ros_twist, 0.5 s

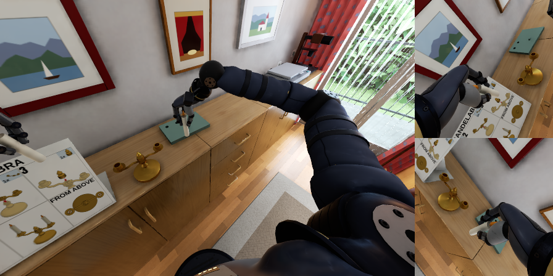R 553 -120 254, 1 1 -100, 75 66 1, 12, tips 15 32 124, 23 59 125, 6 60 125, -10 43 56, -22 42 51. L 495 294 363, 12 -3 -99, -95 29 -12, 13, tips 15 -31 124, 24 -59 125, 6 -58 125, -10 -43 56, -22 -42 51. Base. Camera 122 -34 596, 65 -27 -71, -39 -92 0

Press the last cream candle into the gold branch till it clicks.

right_twist: {linear: {x: 0.062, y: 0.191, z: 0.007}, angular: {x: 0.00, y: -0.02, z: 0.27}}
right_gripper: {position: 0.000}
right_thumb: {thumb_x: 0.002, thumb_y: 0.003, thumb_z: 0.000}
right_index: {index_x: -0.001, index_y: -0.002, index_z: 0.000}
right_middle: {middle_x: 0.000, middle_y: -0.002, middle_z: 0.000}
right_ring: {ring_x: 0.000, ring_y: 0.000, ring_z: 0.000}
right_little: {little_x: 0.000, little_y: 0.000, little_z: 0.000}
left_twist: {linear: {x: 0.075, y: -0.161, z: -0.145}, angular: {x: 0.07, y: 0.11, z: -0.55}}
left_gripper: {position: 0.000}
left_thumb: {thumb_x: -0.002, thumb_y: -0.008, thumb_z: -0.004}
left_index: {index_x: 0.000, index_y: 0.004, index_z: -0.001}
left_middle: {middle_x: 0.000, middle_y: 0.002, middle_z: -0.001}
left_ring: {ring_x: 0.000, ring_y: 0.000, ring_z: 0.000}
left_little: {little_x: 0.000, little_y: 0.000, little_z: 0.000}
cmd_vel: {linear: {x: -0.001, y: 0.000}, angular: {z: -0.002}}
